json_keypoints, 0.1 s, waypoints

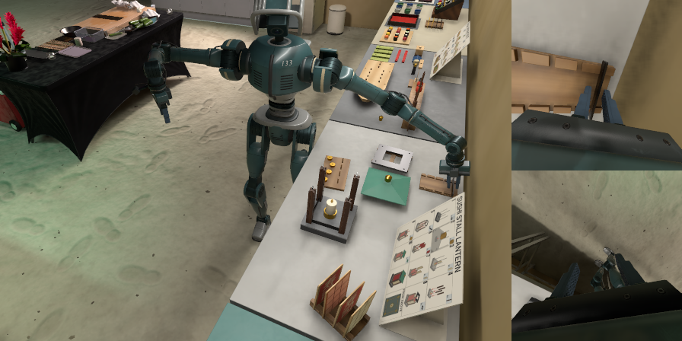R 401 -387 325, -1 0 -100, -70 -71 0, 66. L 133 825 26, 3 25 -97, 8 97 25, 21. Base. Camera 1415 414 1086, -70 -28 -66, -34 94 -4
{"right": {"points": [401.3, -387.9, 444.8, 430.8, -356.7, 324.8, 370.5, -418.2, 324.8]}, "left": {"points": [129.6, 795.9, 142.7, 135.1, 845.0, 31.4, 131.7, 805.7, 21.3]}, "base": [0.0, 0.0, 0.000]}

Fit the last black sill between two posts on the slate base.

{"right": {"points": [400.9, -388.3, 443.9, 430.4, -357.1, 323.9, 370.1, -418.6, 324.0]}, "left": {"points": [128.7, 795.6, 142.2, 134.0, 845.1, 31.1, 130.6, 805.8, 20.9]}, "base": [-0.6, 0.8, 0.000]}
